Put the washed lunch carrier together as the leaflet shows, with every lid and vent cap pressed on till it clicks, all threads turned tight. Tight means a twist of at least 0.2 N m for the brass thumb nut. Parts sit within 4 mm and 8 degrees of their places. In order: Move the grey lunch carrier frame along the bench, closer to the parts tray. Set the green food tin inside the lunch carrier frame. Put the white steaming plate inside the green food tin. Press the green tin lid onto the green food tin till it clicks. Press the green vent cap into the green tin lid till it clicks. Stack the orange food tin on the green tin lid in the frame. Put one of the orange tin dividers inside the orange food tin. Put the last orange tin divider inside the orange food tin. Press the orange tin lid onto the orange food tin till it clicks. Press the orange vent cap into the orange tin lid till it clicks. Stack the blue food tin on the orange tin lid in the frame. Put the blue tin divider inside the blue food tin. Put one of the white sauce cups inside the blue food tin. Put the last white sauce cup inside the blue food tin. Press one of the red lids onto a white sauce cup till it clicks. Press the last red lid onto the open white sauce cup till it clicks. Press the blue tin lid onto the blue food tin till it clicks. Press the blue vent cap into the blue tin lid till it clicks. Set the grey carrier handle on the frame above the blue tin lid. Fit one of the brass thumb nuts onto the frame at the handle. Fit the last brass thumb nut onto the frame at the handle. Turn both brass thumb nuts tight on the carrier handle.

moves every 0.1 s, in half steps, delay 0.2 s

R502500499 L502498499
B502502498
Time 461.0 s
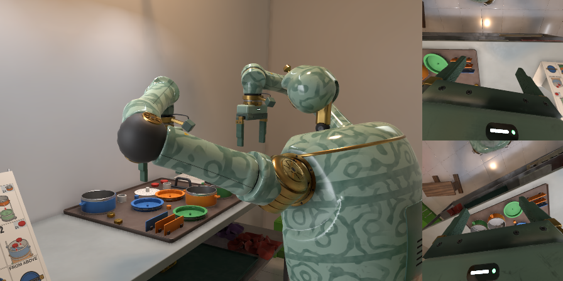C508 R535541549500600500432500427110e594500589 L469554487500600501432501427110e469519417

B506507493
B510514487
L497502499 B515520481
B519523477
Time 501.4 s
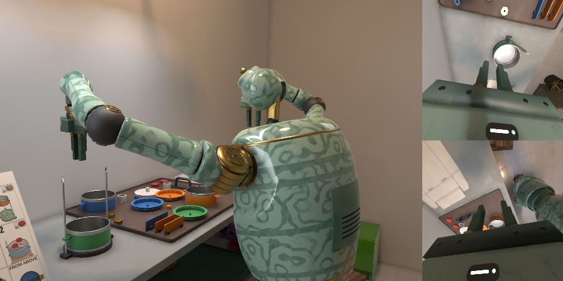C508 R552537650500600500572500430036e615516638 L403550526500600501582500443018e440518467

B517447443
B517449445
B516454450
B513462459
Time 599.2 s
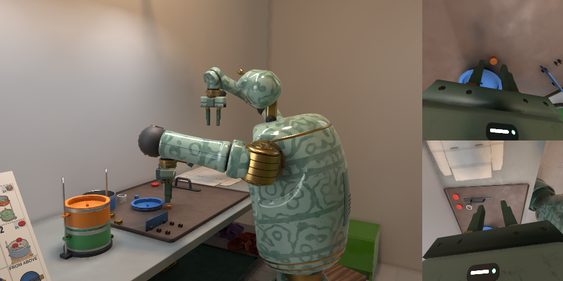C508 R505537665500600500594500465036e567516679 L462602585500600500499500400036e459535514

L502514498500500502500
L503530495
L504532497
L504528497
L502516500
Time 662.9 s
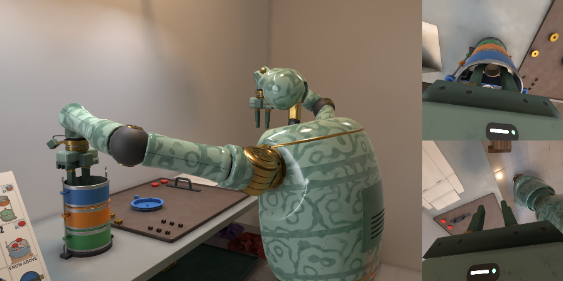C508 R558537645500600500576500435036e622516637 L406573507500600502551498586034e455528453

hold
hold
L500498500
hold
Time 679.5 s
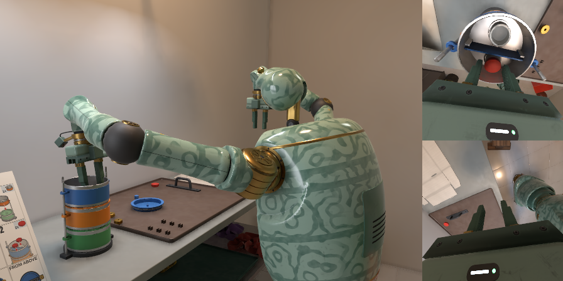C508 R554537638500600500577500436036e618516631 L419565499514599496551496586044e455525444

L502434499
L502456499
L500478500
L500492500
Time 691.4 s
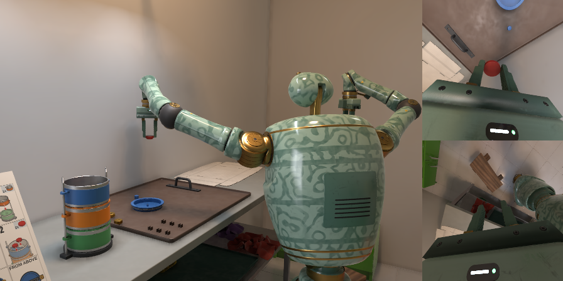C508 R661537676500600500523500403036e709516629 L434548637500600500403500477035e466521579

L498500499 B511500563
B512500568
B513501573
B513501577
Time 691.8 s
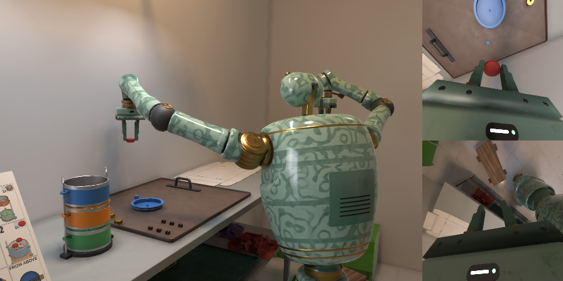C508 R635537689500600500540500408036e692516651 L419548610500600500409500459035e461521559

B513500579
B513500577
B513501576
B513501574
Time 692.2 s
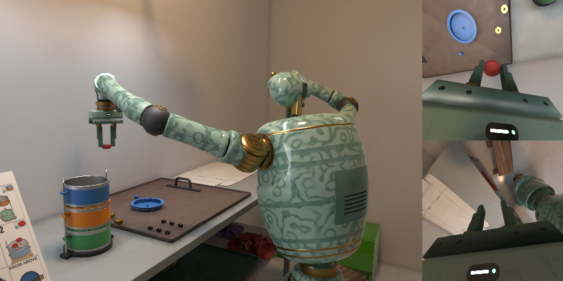C508 R598537698500600500560500420036e663516674 L407548570500600500421500439035e459521532

B512500570
B511500565
B510500557
B509500549
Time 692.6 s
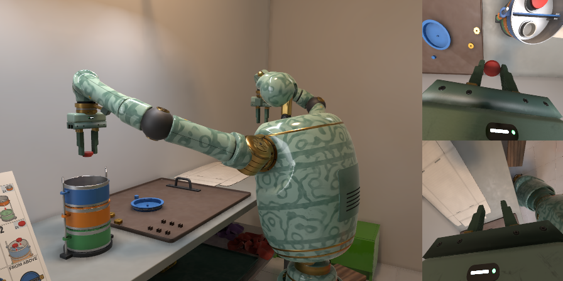C508 R562537699500600500577500436036e630516690 L404548532500600500436500423035e464521505

B507500540
B505500531
B504500521
B502500510
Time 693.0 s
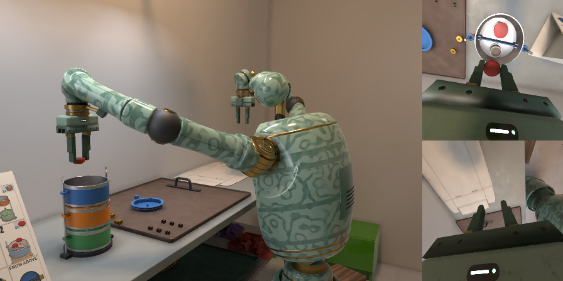C508 R539537695500600500585500447036e606516697 L406548507500600500448500415035e470521488

hold
hold
hold
hold
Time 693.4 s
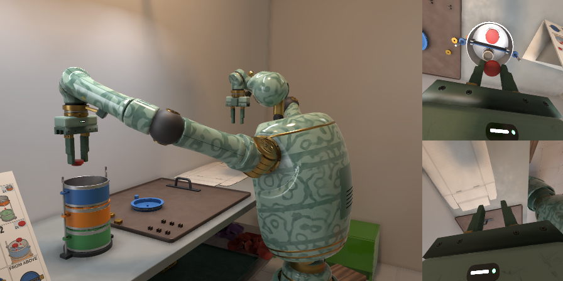C508 R535537694500600500586500450036e599516698 L408548503500600500450500413035e472521484

L501502502
L501512513499502498500
L500526522500502496500
L500552517e496524491
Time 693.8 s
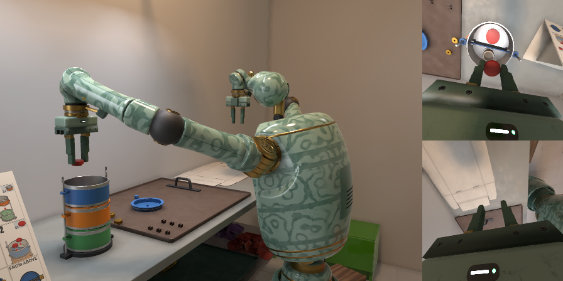C508 R535537694500600500586500450036e599516698 L408549503500600500450500413035e472521484

L502570506e501532476
L502562499e502532478
L502540499
L502518499
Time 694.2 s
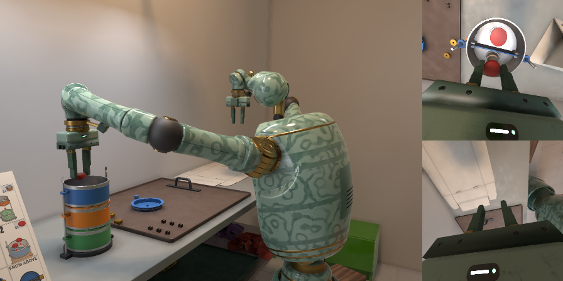C508 R535537694500600500586500450036e599516698 L407561506502600500450501414035e472526482

L502504499
hold
hold
hold
hold
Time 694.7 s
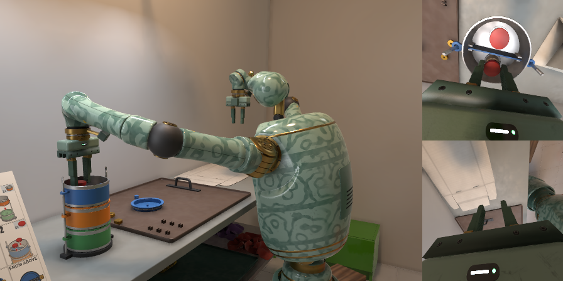C508 R535537694500600500586500450036e599516698 L407565506502600500450501414035e472529480

hold
L500508500499502498500
L500516500499502496500
L499518498
L500516500
L502514499
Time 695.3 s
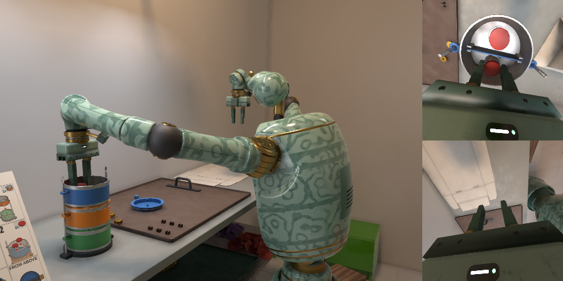C508 R535537694500600500586500450036e599516698 L407567506503600500449501414035e471529481

L502520499
hold
L501520497
hold
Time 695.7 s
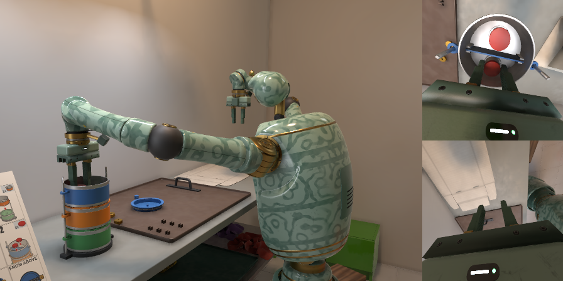C508 R535537694500600500586500450036e599516698 L407568506502600500449501414035e471530480

hold
hold
hold
L501510497
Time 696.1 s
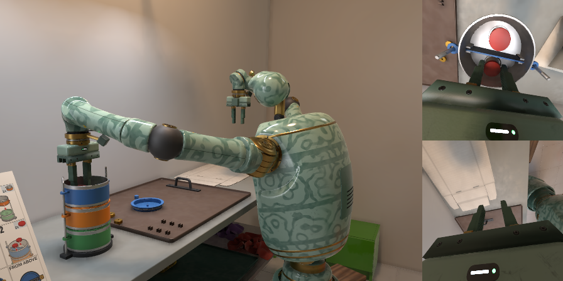C508 R536537695500600500586500450036e599516698 L407568506502600500449501414035e471531480

L501504497501500497510
L499502498501500497509
hold
hold
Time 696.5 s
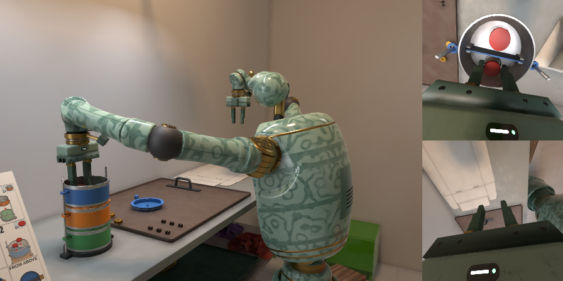C508 R535537694500600500586500450036e599516698 L407568506503600500449502414044e471530480

hold
L502498499
hold
hold
L502474499
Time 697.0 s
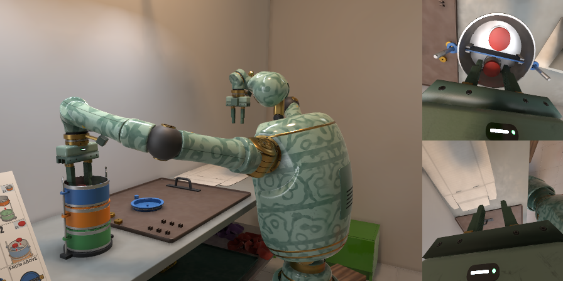C508 R535537694500600500586500450036e599516698 L407568506503600500449502414044e471530480

L501448504500502500493
L510432524500508500500
L521434548498516501495
L530468572498532501500
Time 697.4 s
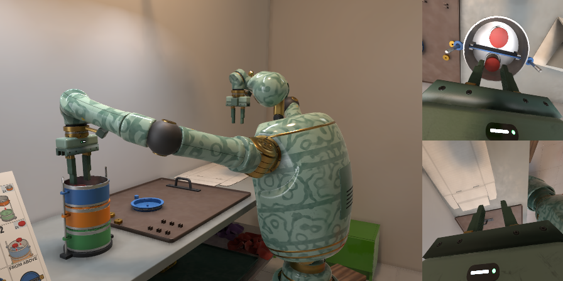C508 R535537694500600500586500450036e599516698 L408561507503600500448502415037e471528482

L535508589500544500500
L537532595502546499500
L539540594503544501500
L539542594503544501500
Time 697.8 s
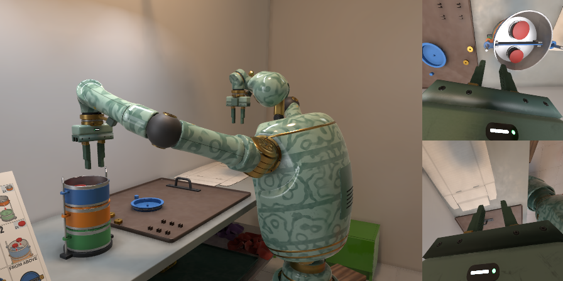C508 R535537694500600500586500450036e599516698 L414557524502600498427501431032e470523485

L540542596502544499500
L541542598502544499500
L540542596503544501500
L540540596503544501500
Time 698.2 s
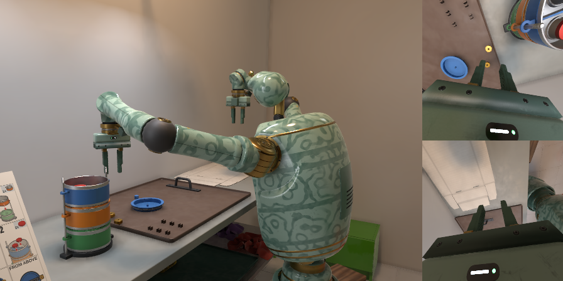C508 R535537694500600500586500450036e599516698 L423566544501600498409501459032e467527490

L540540596502544499500
L538542597504542499500
L538544597504544500500
L538546592503546501500
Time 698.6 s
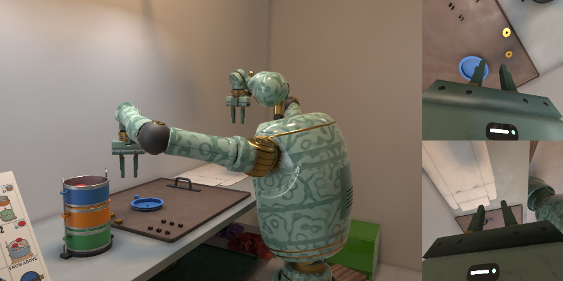C508 R535537694500600500586500450036e599516698 L431575566500600498400500491032e462530500

L536552587502542499500e488516567
L530570570502532499500
L522584550502520499500
L510574526503510501500
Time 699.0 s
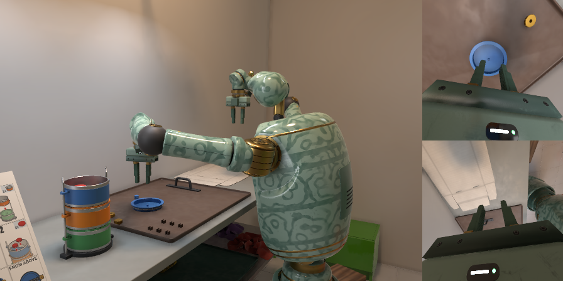C508 R535537694500600500586500450036e599516698 L439586585500600499403500523032e459534514

L504552509
L503528501
hold
hold
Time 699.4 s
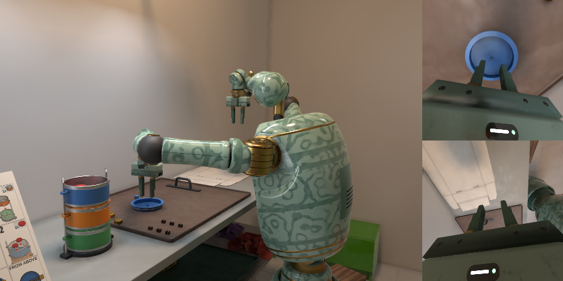C508 R535537694500600500586500450036e599516698 L441600591500600500404500530032e457542520

hold
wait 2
L502516495
L503534492499500498500
L502538495
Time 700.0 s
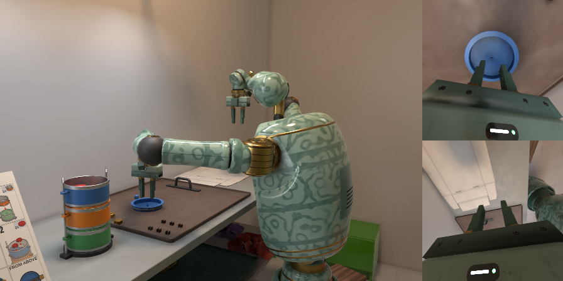C508 R535537694500600500586500450036e599516698 L441601590500600500404499529032e457543520

L502532499
L503518501
hold
hold
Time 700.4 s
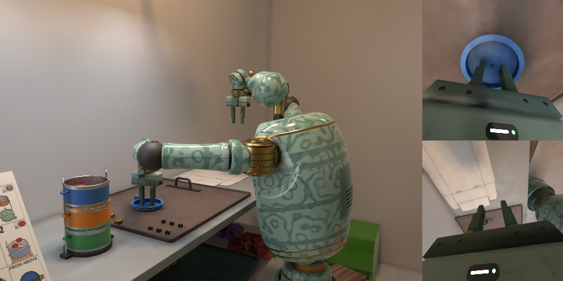C508 R535537694500600500586500450036e599516698 L441609590501600500404501529032e457547519

L499498498500500500468
hold
hold
L502498499
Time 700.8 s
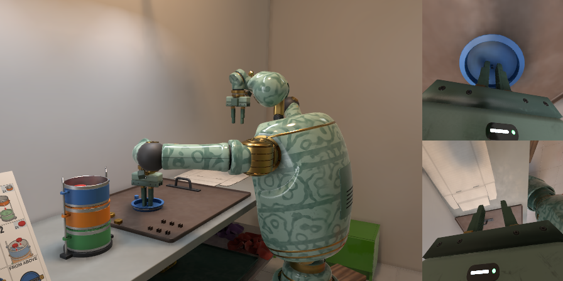C508 R535537694500600500586500450036e599516698 L441609590501600500404501529007e457547519

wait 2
L499472498
L498444494
L492420480500492500500
L485408463500482500500
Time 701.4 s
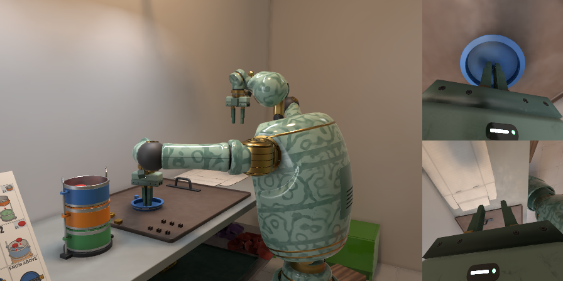C508 R535537694500600500586500450036e599516698 L441607589500600500404500529007e457546519

L475412443500472500500
L467424427500462500500
L463430418500458500500
L463434418500458500500
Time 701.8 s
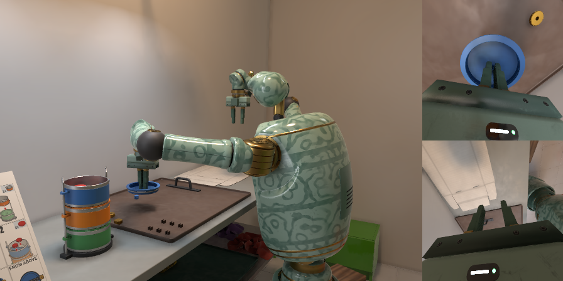C508 R535537695500600500586500450036e599516698 L438588582500600500401500517007e458537512

L463436418498458501500
L463436416498458501500
L463434416498458501500
L462434414498458501500
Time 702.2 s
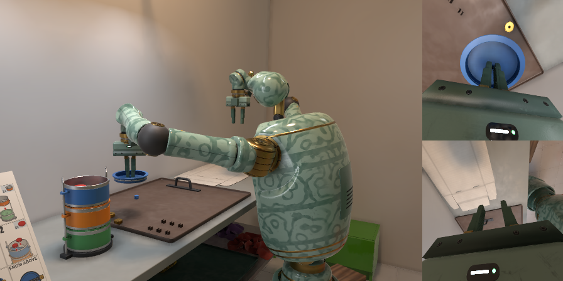C508 R535537694500600500586500450036e599516698 L429573564500600501401500485007e462531500

L462434414500458500500
L463436416500458500500
L463436416497458499500
L463434416496458500500
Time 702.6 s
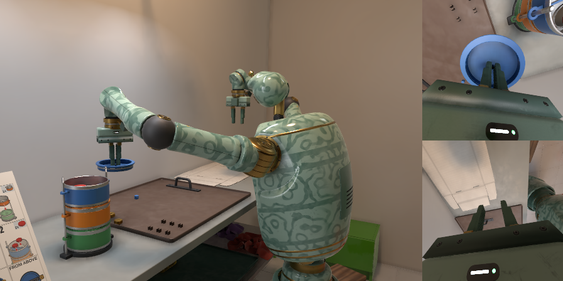C508 R535537694500600500586500450036e599516698 L421559545500600501411501455007e467525492

L461434417496458501500
L463440416499458503500
L464474420498462501500
L468510429498466501500
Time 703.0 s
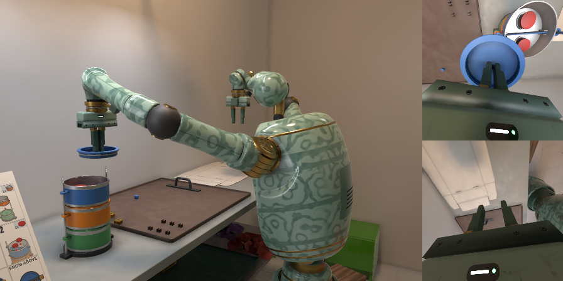C508 R535537694500600500586500450036e599516698 L413545527501600501429501429007e470517491

L481536456496480501500
L493544483498492501500
L499526498
hold
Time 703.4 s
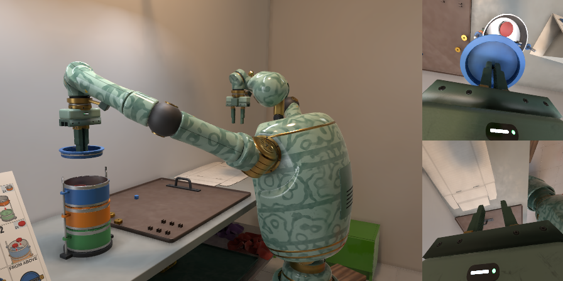C508 R535537694500600500586500450036e599516698 L407545513500600500448500415007e470517491

hold
hold
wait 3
L511500485
L524502467
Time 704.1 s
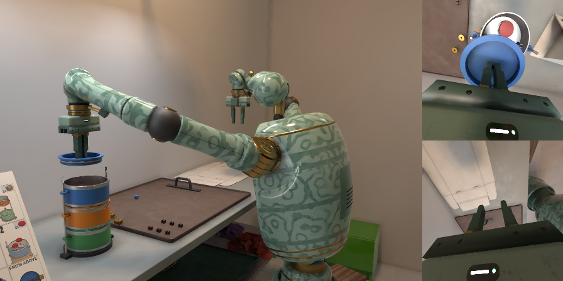C508 R535537694500600500586500450036e599516698 L406549513500600500449500414007e470520489

L529516454502500499500
L529532454
L521538470
L508532488
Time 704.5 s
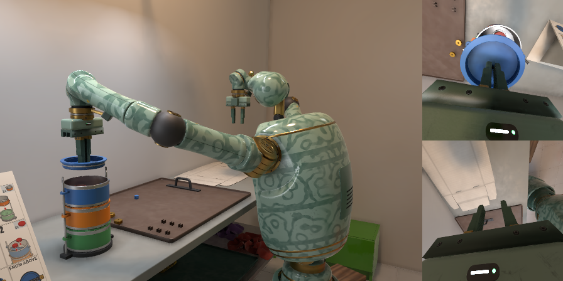C508 R535537694500600500586500450036e599516698 L411551505500600501449501414007e473522482

L504518499
hold
hold
L500498500
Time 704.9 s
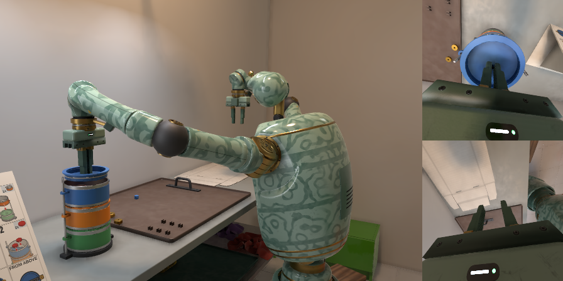C508 R535537694500600500586500450036e599516698 L413557503500600501449501414007e475527476

hold
hold
hold
L501512497500498500500
L501524497
